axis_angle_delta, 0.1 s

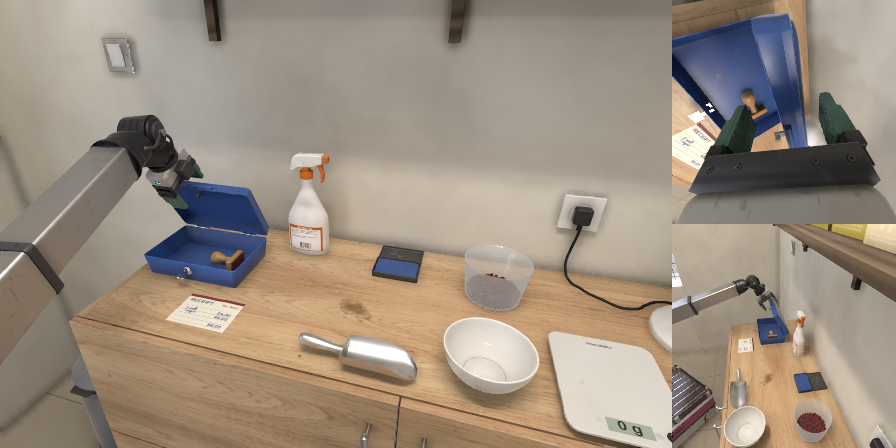R 795 -599 199, 38 -39 -84, 59 -60 55, 79. Camera -162 -505 551, 79 -41 -45, -46 -89 -1

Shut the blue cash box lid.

position: -1.8 1.9 -2.5; rotation: -0.76 -0.65 0.00 1.8; gripper: 9.1
